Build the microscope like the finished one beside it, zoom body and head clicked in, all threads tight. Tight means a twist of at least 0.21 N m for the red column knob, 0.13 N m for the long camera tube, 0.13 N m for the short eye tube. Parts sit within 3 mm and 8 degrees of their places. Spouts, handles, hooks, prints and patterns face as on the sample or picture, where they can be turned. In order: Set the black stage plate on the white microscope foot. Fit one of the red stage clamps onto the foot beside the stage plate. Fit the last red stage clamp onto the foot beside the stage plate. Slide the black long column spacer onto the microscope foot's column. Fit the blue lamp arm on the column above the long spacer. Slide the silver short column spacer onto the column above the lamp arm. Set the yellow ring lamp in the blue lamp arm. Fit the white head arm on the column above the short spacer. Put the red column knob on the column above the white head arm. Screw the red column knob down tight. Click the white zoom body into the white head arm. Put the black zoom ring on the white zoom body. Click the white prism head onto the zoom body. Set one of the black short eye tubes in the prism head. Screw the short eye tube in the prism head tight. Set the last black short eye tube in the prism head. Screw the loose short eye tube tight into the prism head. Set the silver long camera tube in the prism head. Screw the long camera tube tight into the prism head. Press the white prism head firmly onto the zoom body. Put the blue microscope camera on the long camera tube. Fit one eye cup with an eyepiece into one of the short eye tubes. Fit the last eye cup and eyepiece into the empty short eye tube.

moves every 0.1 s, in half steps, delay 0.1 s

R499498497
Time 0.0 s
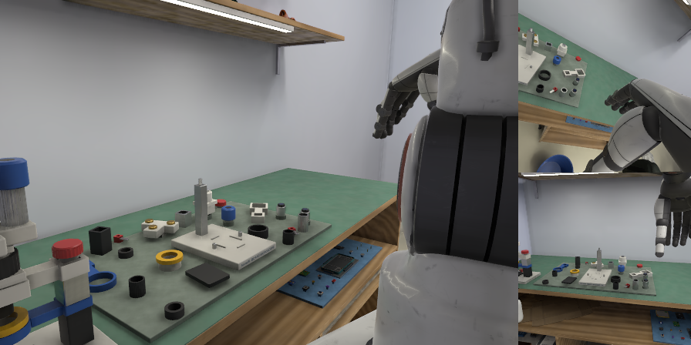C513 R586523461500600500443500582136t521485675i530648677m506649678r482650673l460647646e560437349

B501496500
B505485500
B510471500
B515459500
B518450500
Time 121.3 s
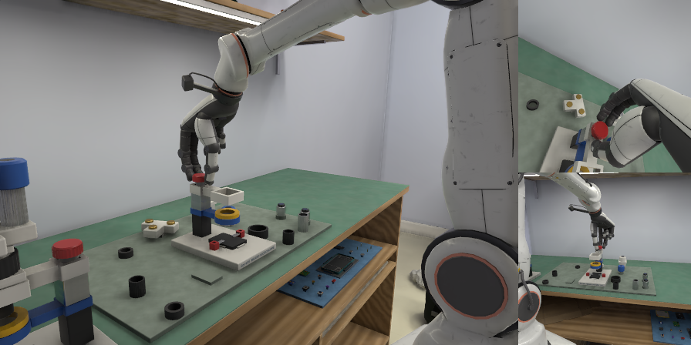C513 R466546460501600501434500575040t521536676i534597678m509597678r486558593l470557583e559465363

R502498501499450504500l500499501
R500496500499450504500
R499496502499448502500
R500498500499442502500
R500500500497438501500
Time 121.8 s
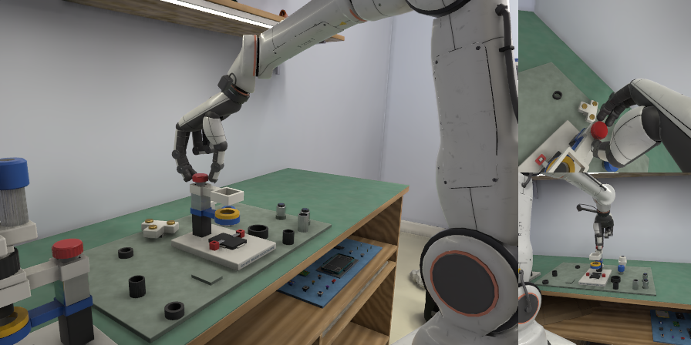C513 R466546460501600501407500536040t521536676i534597678m509597678r486557594l469555585e557466369

R498500499497434501500
R498498499497426501500
R498498499497420501500
R499500497497418501500t500504501i499494500m500494500
R499500497496418499500t500504500
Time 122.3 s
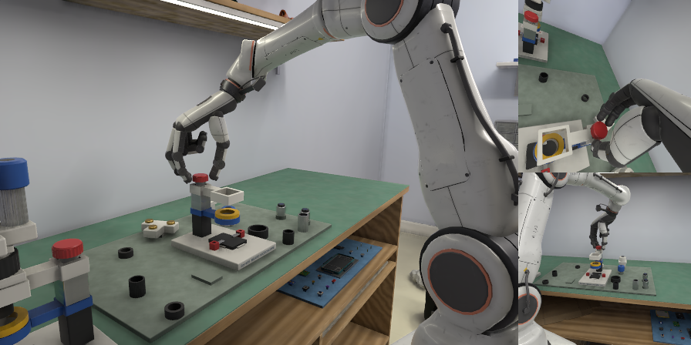C513 R465546460500600502405501470040t521536676i534597678m509597678r486557594l470555585e548473386

R499498497496428499500t500505500i500494500m500494500
R499500497496458499500t500503499i500498499m500499499
R501500498497494497500t501506499i500496499m500498499r500500498l501501498
R503498499499536497500t501510497i499495498m500497498r500500496l501501496
R504498499498568499500t501510497i499494498r500500496
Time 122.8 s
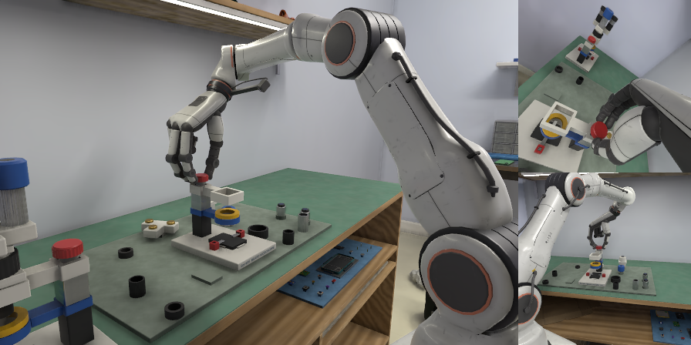C513 R465546460500600501430501429029t521541676i534592678m509591677r486557593l470555584e539483399

R505496498499580502500t502510498i499494499m500497499r500500496l501501496
R504496499501584503500r500500496l501501497
R505496498504582501500i499493498r500500496l501501497
R503496497504574501500i499493498r500501496l500501497
R503496497504570501500r500501496l500500497
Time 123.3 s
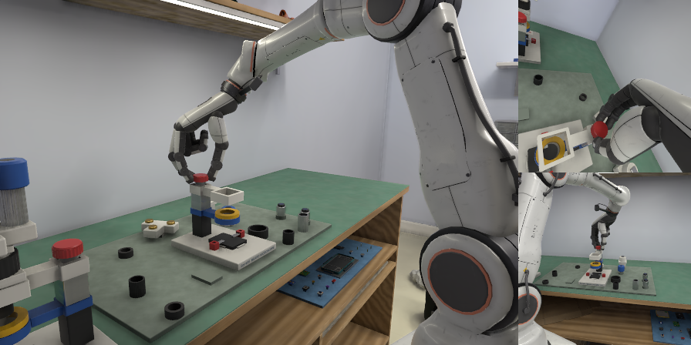C513 R465547461501600499400501493026t520543676i534592678m509589677r486557587l470557578e551470381

R503496497504564501500t503509498r499501496l500501497
R503496497504556501500
R503498499502552501500i499494499r499501497l500501497
R503498497503552499500r500502498l500501498
R503498497503550499500t503508498
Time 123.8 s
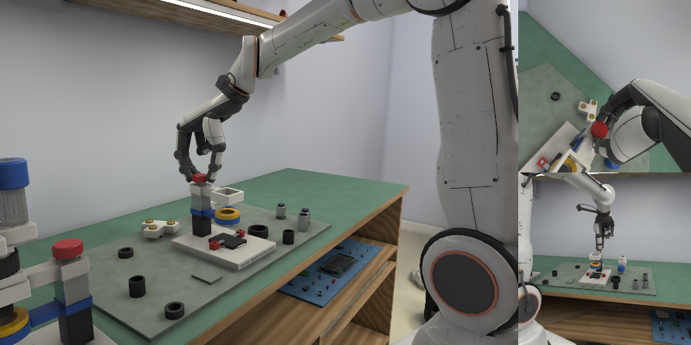C513 R466547460500600499413501549026t520542676i534591678m509588677r486558581l469559574e558466367

R501498496503548499500m500499500r500502499
R501498498503548499500t503507499i499495499r499502499
R501498498503548499500t503506499
R501498496503552499500m499500500
R501498496501554498500t502505499i499496499
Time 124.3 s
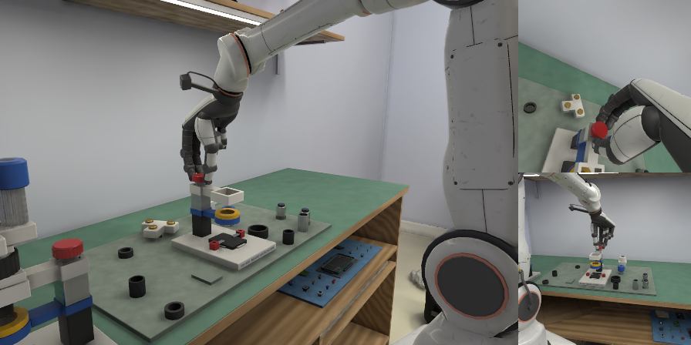C513 R466546460500600500445500584027t521542677i534591678m509588677r485561580l469560572e559465362

R501498498501556498500i499497499m500501500r500500501l501499501
R501500498501564498500t502504499r500499502l501499502
R501500498501578498500r500499503
R501498498501586496500t502506499i499496499l501499502
R501498498501592496500t502508498i499495498m500499499r500501500l501500500
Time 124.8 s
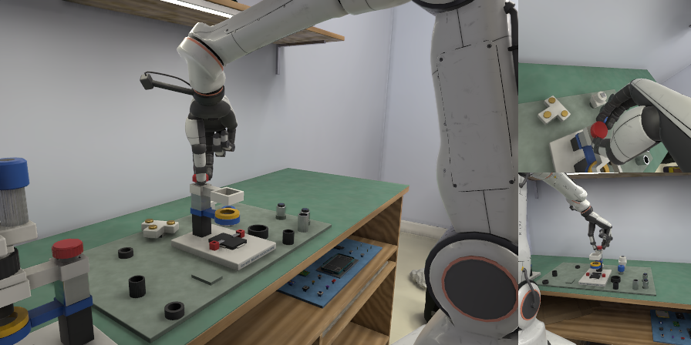C513 R466546460498600500502500600028t521541677i534591678m509589677r486560582l469559574e553466364

R501500498499590496500t502510498m500498500r500501498l500501499
R501500498499586497500m500498500r500501497l500501498
R501498498499584497500
R500498500499560497500t501504499i500498499m500500499r499500500
R502500501499526497500t500499500i500499500m500501499r500500502l500499501
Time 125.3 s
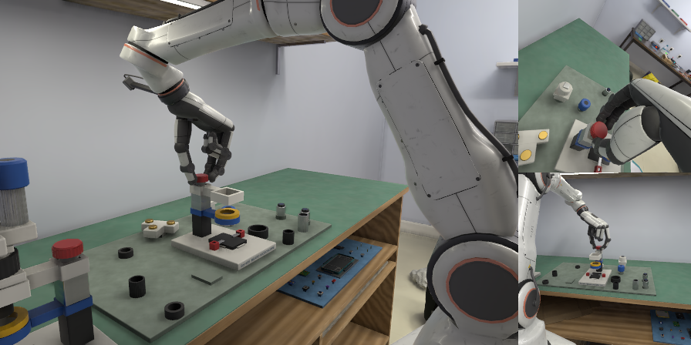C513 R466546459499600501576500565027t521541677i533591678m509588677r486561580l469559573e531475376

Rt501498500i500501500m500502500
R504498501498498499500t501498500i500502500m500502500
R504498501498474499500t501498500i500503500m500503500
R504498501500442500500t501496500i500504500m500504500
R504496499500424500500i500502500
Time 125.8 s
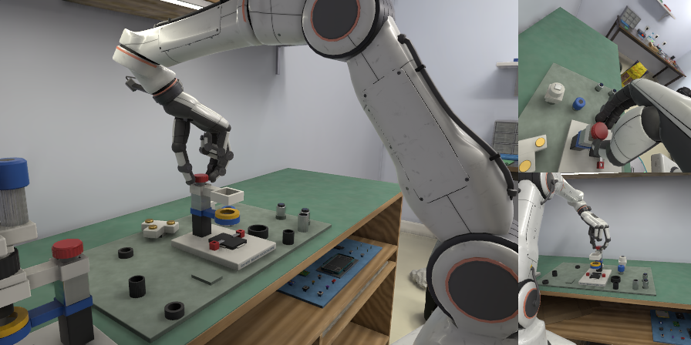C513 R466547459500600500578500562032t520538677i534593678m509590676r486560582l468558574e530477378

R504496499501414503500i500501500l501500501
R502496501501412503500i500501500m500502501r500499503l502498504
R503496499501410503500t500501500m500503501r500497508l502497505
R503496499501410504500l501497505
R502494501501424504500r500498506l501498504
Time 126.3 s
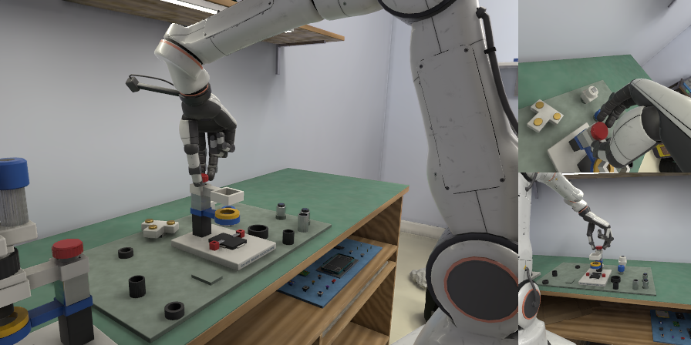C513 R466547460502600500509500600039t521535677i534596678m509595677r486559586l470556578e550467366

R502494501501438504500r500500503l500500502
R502496501501442504500r500500503l500500502
R502498501501446504500l500500502
R502496501501448504500r500500502l501500502
R502498501501450503500l501501502
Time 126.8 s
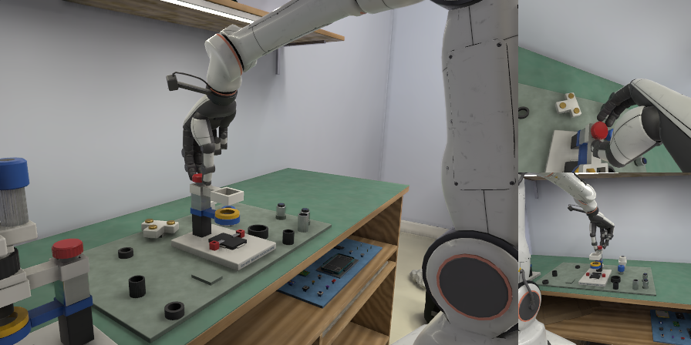C513 R466547460501600500449501586039t521536677i534596678m509596677r486557593l470554583e559465362

R502496501501452503500
R502498501499452504500l500501501
R502498501497450503500
R499496502499450502500
R498496499499450502500
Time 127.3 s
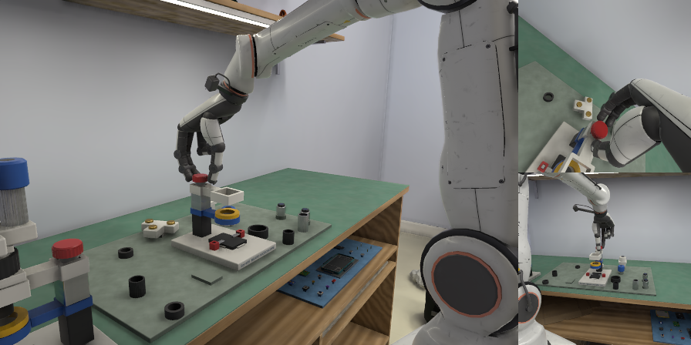C513 R466547460501600500415501552039t521536677i534596678m509596677r486557594l470555585e558465366

R498498499499444502500
R500498500497436501500
R500498500497432501500
R498498499497424501500
R499498497497420501500t500501500
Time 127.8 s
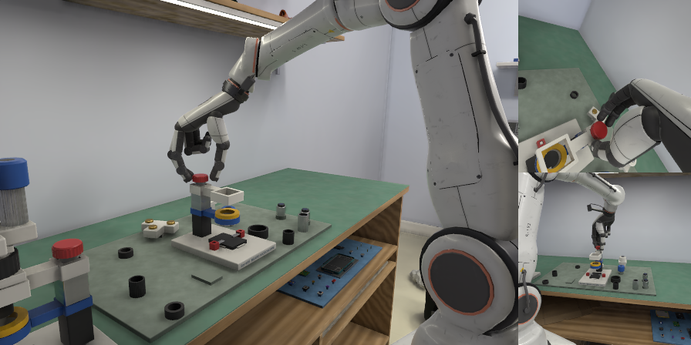C513 R466546460501600502400501498039t521536677i534596678m509596677r486557594l470555585e552469378

R499500497496416501500t500505500i500496500m500496500
R499500497496418499500t500505500
R499500497496430499500t500505500i500496500m500496500
R499498497496460499500t500501500i500501500m500501500
Rt500504499i500499500m500499500r500500498l500500499
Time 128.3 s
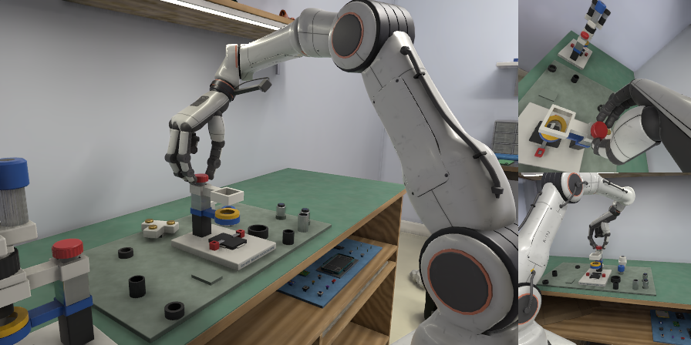C513 R465546460499600502428501431031t521541677i534594678m509592677r486557594l470555585e540482398

R501498496t501508498i499496499m500498499r500500496l501500496
Rt501509498m500496499r500500496
R501498498500510500500t501508498m500498499r500500496l501501496
R503498499500540500500t501509498i500496499r500500496l501501496
R503496499500568500500m500499500r500500496
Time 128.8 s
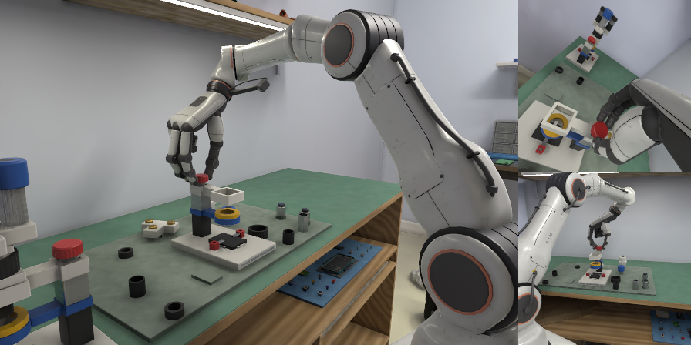C513 R465547460500600501429501430028t521542676i533593678m509590677r486557589l470556581e539483399

R503496499502582501500t502510498i500495499m500498500r499501496l500501497
R503496497501586503500i499494499m500497500r499501496l500501497
R503496497503582503500r500501496l500501497
R503496499504574501500r500501496l500501497
R503498497504568501500
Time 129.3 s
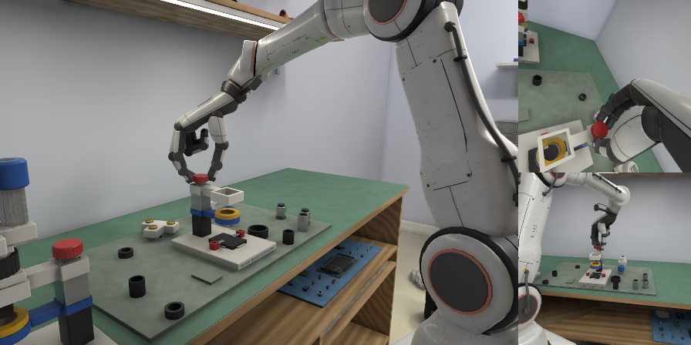C513 R466547460501600499400501495026t520543676i534592678m509589677r486558583l470558575e551470381

R503498497504564501500r499502498l500501498
R503496499504556501500l500501499
R503498499504552499500
R501498498503550499500t502509498i499495499m500499499r500502499
R501498498503550499500t502509498
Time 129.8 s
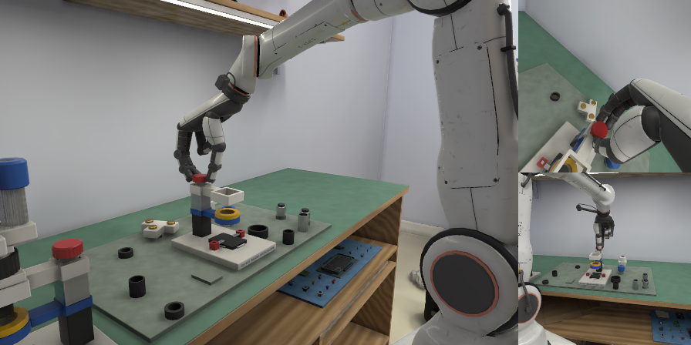C513 R466547460500600499414500550026t521543676i534592678m509589677r486560580l469559572e558466367

R503498499503548499500
R503498499503548499500
R501498498503548499500t503510498
R501498498503550499500
R501498498501556498500
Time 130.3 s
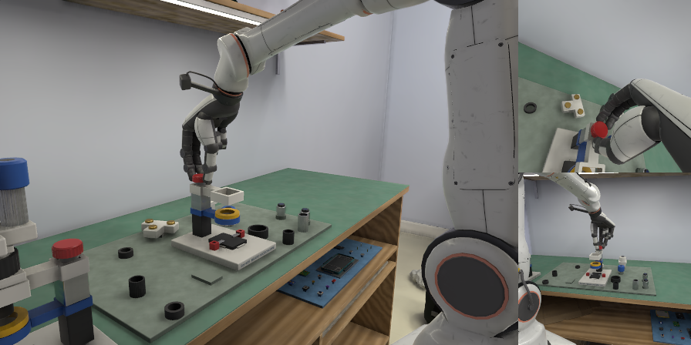C513 R466546460499600499446500584027t521543676i534592678m509589677r486561580l469559572e560465362

R503498499501558498500
R502498501501562496500
R501498498501574496500t503508498
R501498498501588496500t502508498i499496499m500499500
R501498498501594496500
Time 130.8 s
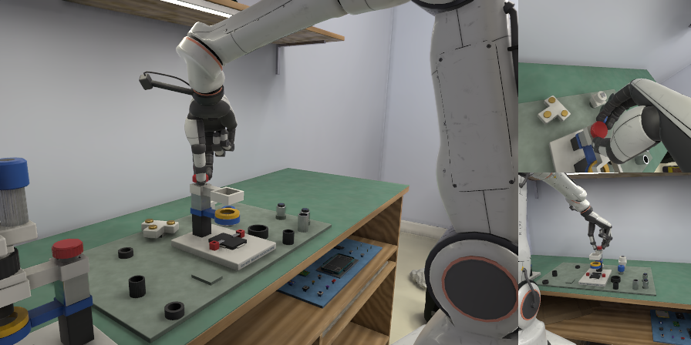C513 R466546459499600500503500600027t521542677i534592678m509589677r486561580l469559572e553466364

R500498500499590497500t502508498
R500498500499588497500
R502498501499582497500
R502500501499570497500t502505499i500498499m499500500
R502500501499542497500t501501500i500499500m499500500
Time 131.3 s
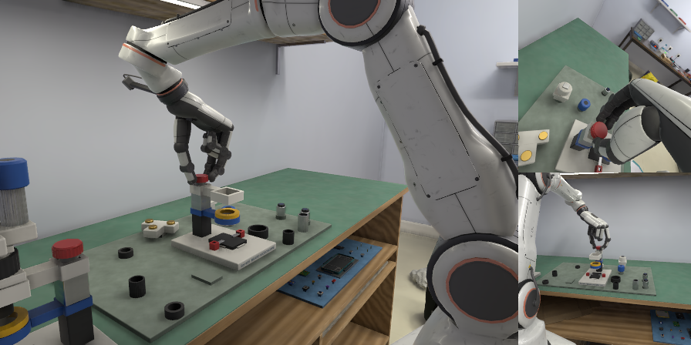C513 R466546459499600501577500564027t521542677i533592678m509589677r486561580l469559572e531475376

Rt500499500i500501500m500501500
Rt501498500i500502500m501502500
R504498499498490499500t501498500i500503500m501503500
R504498501498460499500t501498500i500503500m500503500
R504498501500432500500t501496500i500503500m500504500
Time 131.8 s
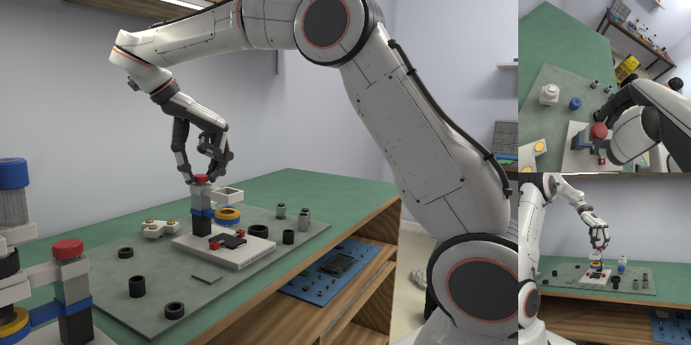C513 R466547459500600501586500552032t520539677i534594678m509591677r486561580l469559572e526479380

R506496500499420502500t500497500
R504496499499414502500
R504496501501414503500m500502501r500497504l501497504
R502496501501410503500r500496506l500498504
R503496499501412504500t500501500m500502501r500497509l501498508
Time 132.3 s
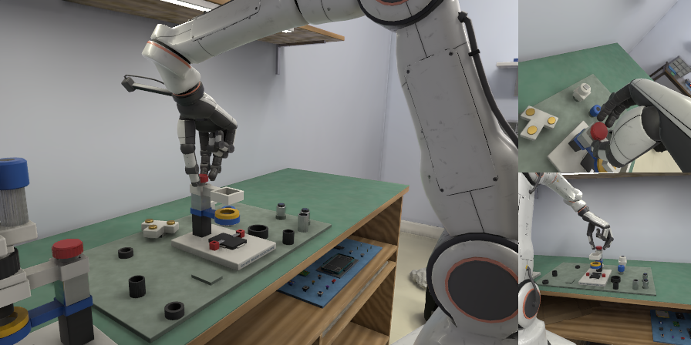C513 R466547460502600499527500596039t521535677i534597678m509595677r486560580l469559573e545468368

R503496499501422504500r500499507l501499505
R504496501502436505500r500500506
R502496501501442504500l500500502
R502496501501446504500r500500503l500500502
R501496503501450504500l500500502
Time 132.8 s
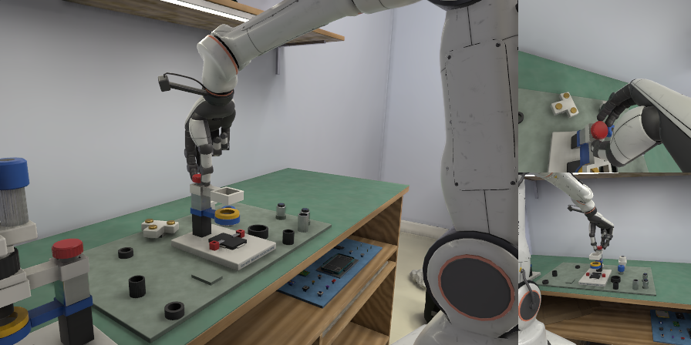C513 R466547460502600500458501591039t521536677i534597678m509597678r486557591l469556581e558465362

R502498501499452502500r500500502l501500502
R502496501499452502500l501500502
R502498501499452502500
R502498501499452504500l500499501
R499498502499450504500
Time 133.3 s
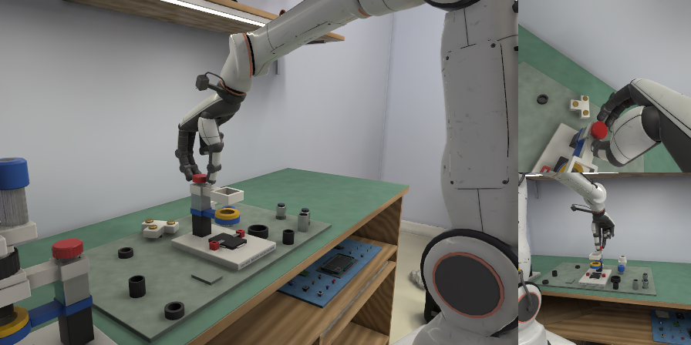C513 R466546460502600501421501562039t521536677i534597678m509597678r486557594l470556584e559465364

R499496502499448502500
R500498500499446502500
R500498500497438501500
R498498499497432501500
R498500499497426501500
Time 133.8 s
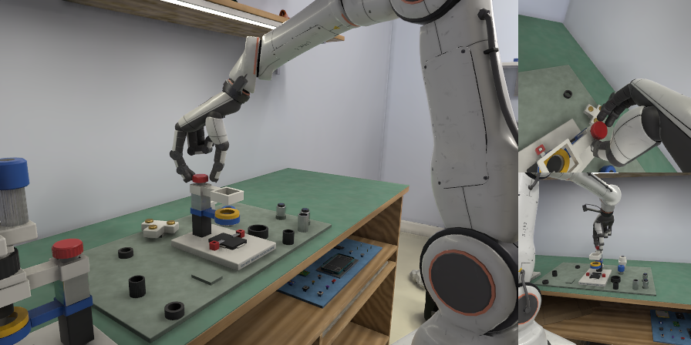C513 R466546460501600501401501513039t521536677i534597678m509597678r486557594l469555585e554468374

R499500497497418501500
R499500497496416501500t500505500i500496500m500496500
R499498497496416499500t500506500i500495500m500495500
R499500497496420499500t500506500i500495500m500495500
R499498497496442499500t500501500i500499500m500499500
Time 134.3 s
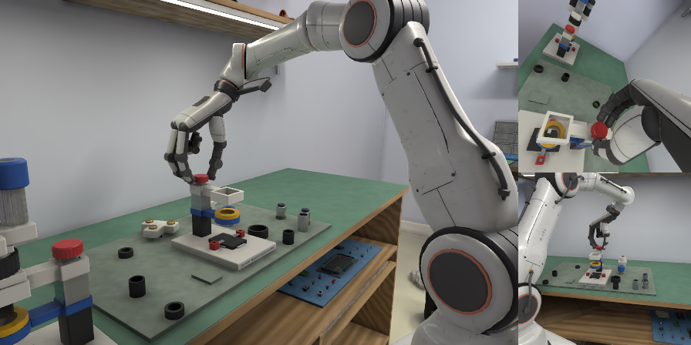C513 R465546460500600502419501442032t521540677i534594678m509593678r486557594l469555585e543478394

R501500498496476499500t500504498i500498499m500499499r500500499l501500499
R503500499497516497500t500509497i499496498m500497498r500500496l501501496
R503498499499552497500
R503498499500574500500i499496499r500500496l501501496
R504496499501584503500t502508499i499495500r500500496l501501496
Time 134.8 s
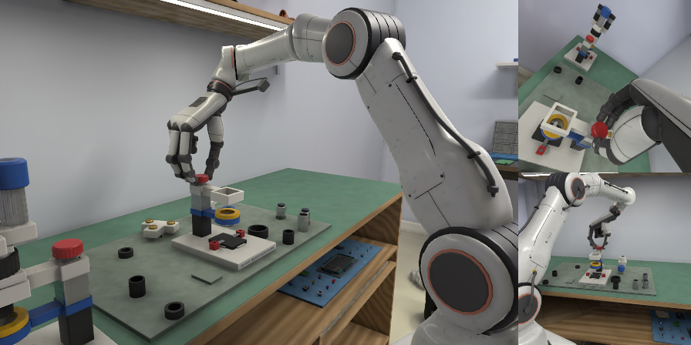C513 R465547460501600500424501435028t520542676i534593677m509590677r486557591l470556581e541481398

R504496499501586503500t503509498i499495499r500500496
R503496499501584503500m500498500r500501496l500501497
R503496499504578501500t504510498i499494499m499497500r500501496l500501497
R503496497504570501500r500501496l500501497
R503496497504564501500t506509498m500497499r499501496l500501497
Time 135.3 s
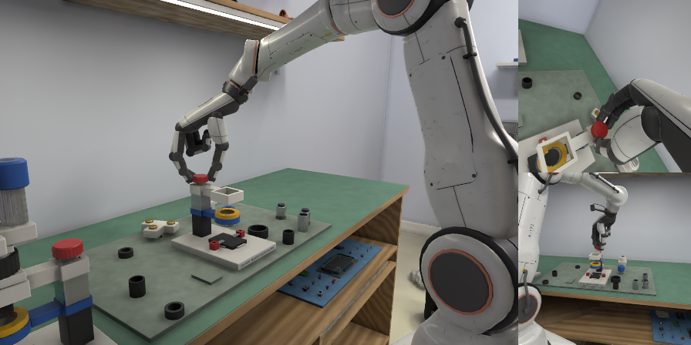C513 R466547461501600499400501506026t518543676i534592678m509589677r486558585l470558576e553469378

R501496496504558501500
R501498496504554499500t508509498r499502498l500501498
R503498497503552499500
R503498497502552501500
R503498499503552499500t512509498r500502499
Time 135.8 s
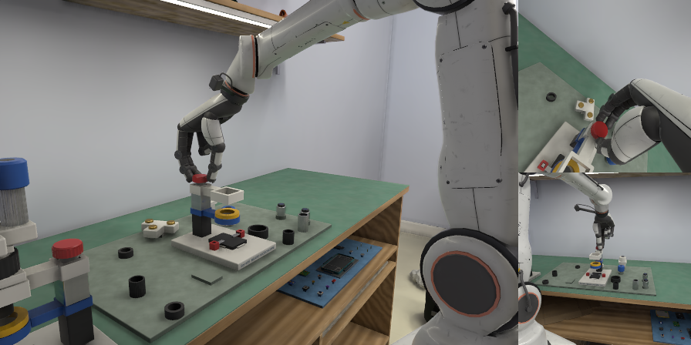C513 R466547460500600499418501557025t515544675i534592678m509589677r486560580l469559573e558465365

R501498496503550499500i498493498
R498498493501548498500r500501499
R496496492501550498500t512507499
R496498494501556498500i498493498
R496498494503560499500
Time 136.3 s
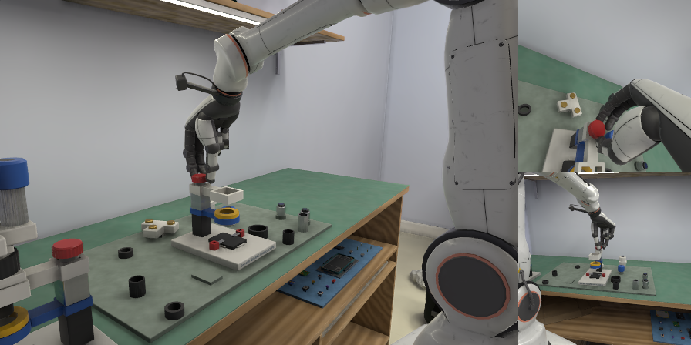C513 R467547460500600499452501588021t514546675i534592678m509587676r486561580l469559572e559465362

R496498494503560499500
R493498495503542499500
hold
R492500497500504500500i500498499
Rt511503500m500501500
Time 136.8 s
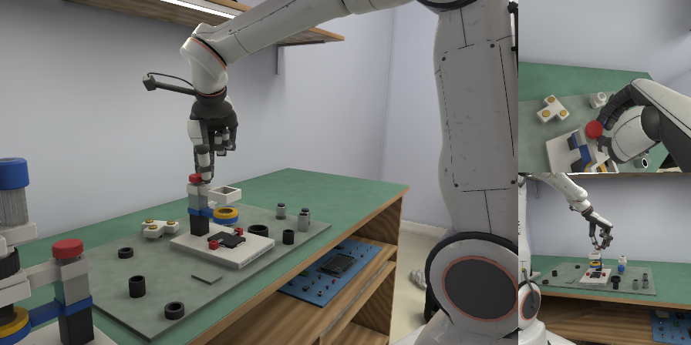C513 R467546460500600501491499600017t515549674i533588677m509587676r486561580l469559572e555465363

Rt510502500
Rt505501500i500499500
Rt500499500i499500500
Rt500498500i500501500m500501500
R492496497t501500500i500498500m500499500
R492496497498500499500t502499500i500498499m500501500
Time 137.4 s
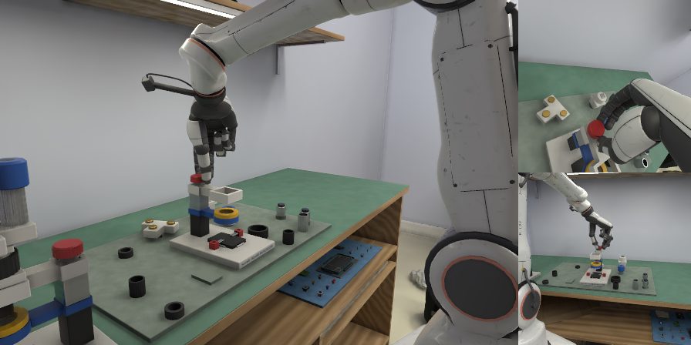C513 R467547460500600501492499600020t513548674i532591677m509588676r486561580l469559572e555466364

R492496497i500499499
R492494499t505492501i500505500m500507501r500499502l500499502
Rt509489502i501507500m500508501r500496505l500498505
R496496499t512489502i501507501m500507501r500497509l500498504
Rt511492502i501502501r500500506l501498507
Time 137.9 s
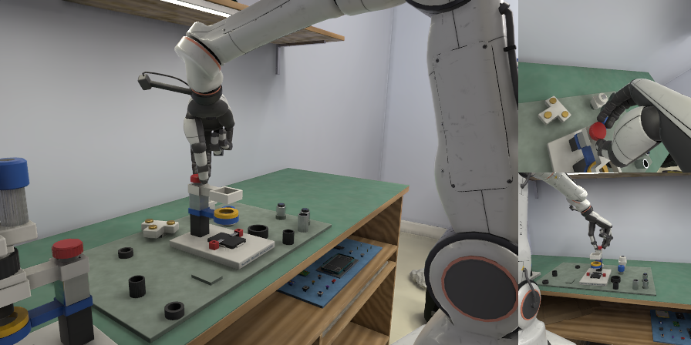C513 R465546460500600500491500600034t515540675i533596677m509593677r486559582l469558574e553466364

Rt503498501r500500504l501500505
Rt498501500r500500503l501500504
Rt497503500r500500503l500500502
Rm500501501r500500503l500500502
R504498501r500500503l500500502
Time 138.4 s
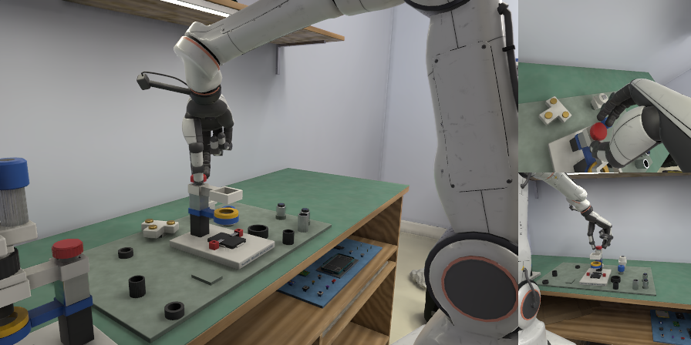C513 R465546460500600500492500600041t522534677i534598678m509597677r486558590l469557582e553466365

hold
Rr500499502l501499501
Rl501499501
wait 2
R503500497t500502500i500499500m500499500
Rt500505499i500497499m500497499r500500499l500500499
R503500497t500503500i500497500m500497500r499500500l501500500
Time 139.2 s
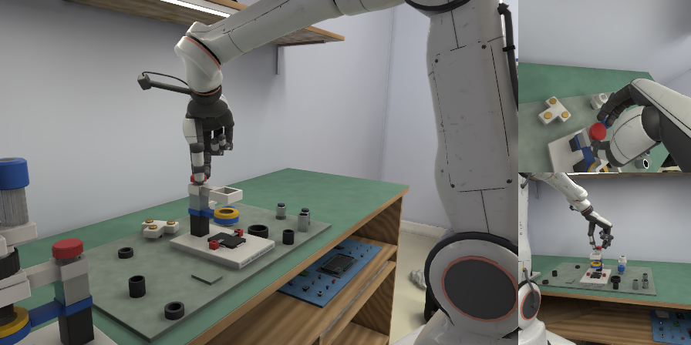C513 R465546460500600500492500600040t522536677i534597678m509597678r486557594l470556584e553466364

Rt500505500i500495500m500495500r499500500
Rt499499500i500496500m500495500r500501500l500500501
Rt499501500i500499500m500499500r501500500
Rt500505498i499499499m500500499r500500499l500500499
Rt501510498i499496499m500498499r500500496l501500496
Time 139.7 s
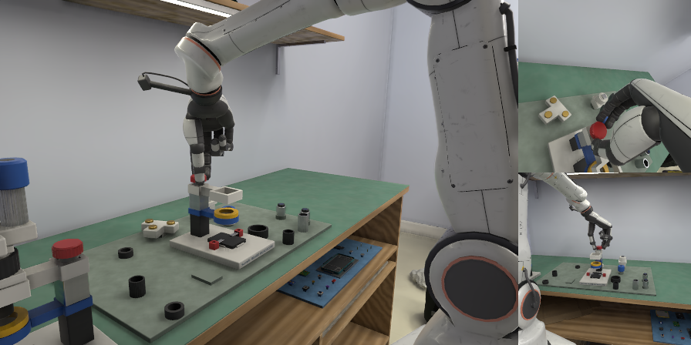C513 R465546460500600500492500600032t521539677i534593678m509592678r486557594l470556585e553466364

Rt501511497i499495498m500496498l501501496
Rr500500496l501501496
Rt500510498i500494499r500500496l501501496
Rr500500496
Rr500501496l500501497
